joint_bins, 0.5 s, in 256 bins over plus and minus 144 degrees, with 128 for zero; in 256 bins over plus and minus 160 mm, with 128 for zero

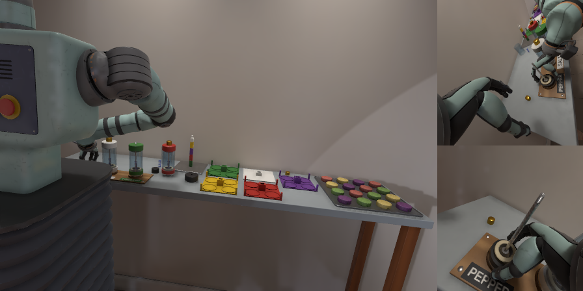R joints 71 15 -93 102 46 -90 153, 379 112 884, 3 35 -93, 100 -5 1, 61, tips 12 1 105, 20 76 105, 6 75 105. L joints 81 101 -91 137 87 -38 30, 369 258 1047, 0 0 -100, -76 64 0, 68, tips 13 1 104, 20 -80 106, 5 -80 105. Torso joints 319. Base. Camera -521 -509 1244, 97 9 -24, 11 -99 8

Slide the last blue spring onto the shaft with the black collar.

129 129 129 129 130 127 127 216 128 128 128 128 128 128 128 128 128 128 125 128 127 127 127 129 178 128 121 128 128 134 128 128 135 128 128 128 128 128
